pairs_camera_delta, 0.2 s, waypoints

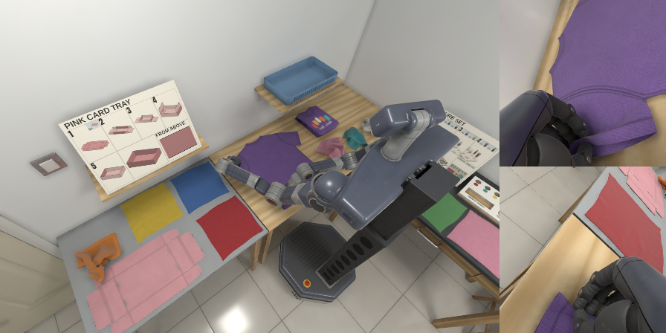R 177 196 1353, -5 51 86, -80 49 -33, 0, tips 17 48 117, 21 60 123, 4 65 123, -12 67 122, -28 69 109. L -85 22 1471, -8 51 86, -44 76 -49, 0, tips 17 -48 117, 21 -61 123, 4 -63 123, -12 -67 122, -28 -69 109. Base. Camera 1225, 2 -58 -81

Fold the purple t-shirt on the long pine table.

R: position x=+3 y=-2 z=+1 rotation rx=+0.4 ry=-0.2 rz=+0.2 grip=+1 thumb thumb_x=+0 thumb_y=+4 thumb_z=-1 index index_x=+0 index_y=-5 index_z=-2 middle middle_x=+0 middle_y=-7 middle_z=+0 ring ring_x=+0 ring_y=-8 ring_z=+0 little little_x=+0 little_y=-8 little_z=+0 | L: position x=+1 y=-2 z=+2 rotation rx=+0.0 ry=-0.3 rz=+0.3 thumb thumb_x=+0 thumb_y=-3 thumb_z=+1 index index_x=-1 index_y=+9 index_z=-1 middle middle_x=+0 middle_y=+5 middle_z=+1 ring ring_x=+0 ring_y=+9 ring_z=+0 little little_x=+1 little_y=+7 little_z=+0 | base forward=+0 left=+0 turn_left=+0.0
